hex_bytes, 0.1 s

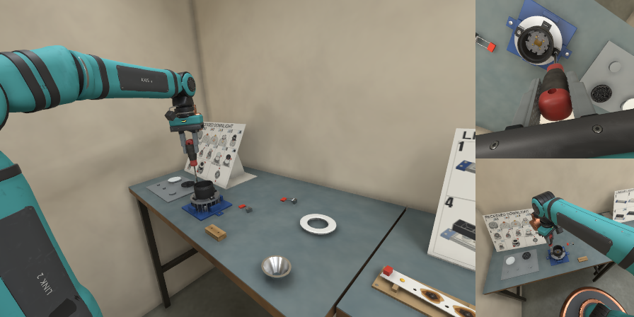R -191 178 795, 0 100 -2, -99 0 12, 31. Camera 399, -3 28 96, 99 11 0

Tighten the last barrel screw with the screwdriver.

7FC80C7FF7F0807A80CD8
